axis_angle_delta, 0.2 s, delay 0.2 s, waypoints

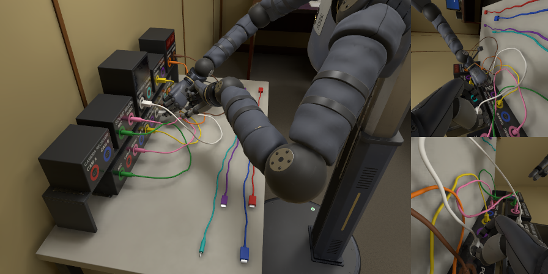R 594 -79 53, 76 4 -65, -7 100 -3, 7, tips 18 31 124, 16 61 125, 7 45 63, -10 43 56, -22 42 51. L 464 91 180, 75 -1 -66, 0 100 -1, 18, tips 15 -24 124, 16 -70 126, 6 -44 74, -10 -40 66, -21 -39 59. Base. Camera 267 829 673, 15 -78 -61, -98 -18 0

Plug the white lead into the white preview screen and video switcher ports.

right position: 0.4 -0.1 0.0; rotation: -0.96 -0.02 -0.27 1.8; gripper: 0.0; thumb: 0.0 3.0 -1.3; index: 0.5 -2.7 -1.3; middle: 0.0 0.0 0.1; ring: 0.0 0.0 0.0; little: 0.0 0.0 0.1
left position: 0.1 0.0 -0.1; rotation: -0.01 1.00 0.00 0.1; gripper: 1.8; thumb: 0.0 0.0 0.0; index: 0.0 0.0 0.0; middle: 0.0 0.0 0.0; ring: 0.0 -0.1 -0.1; little: 0.0 0.0 0.0
base: 0.0 0.0 0.0
